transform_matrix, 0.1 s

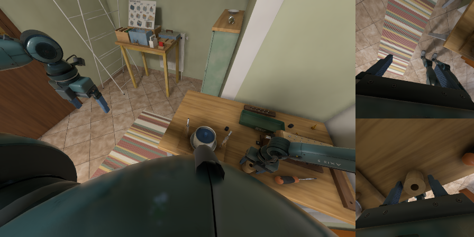R 341 -297 31, -1 1 -100, -43 -90 0, 67. L 349 394 302, 0 0 -100, 0 -100 0, 110. Base. Camera 103 14 629, 61 12 -79, 19 -98 0
right matrix: 0.904 -0.428 -0.009 0.341 -0.428 -0.904 0.009 -0.297 -0.012 -0.004 -1.000 0.031; gripper: 0.067
left matrix: 1.000 0.001 0.000 0.349 0.001 -1.000 0.000 0.394 0.000 0.000 -1.000 0.302; gripper: 0.110
base: 0.000 0.000 0.000

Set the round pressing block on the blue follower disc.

right matrix: 0.904 -0.428 -0.002 0.341 -0.428 -0.904 0.010 -0.298 -0.006 -0.008 -1.000 0.031; gripper: 0.062
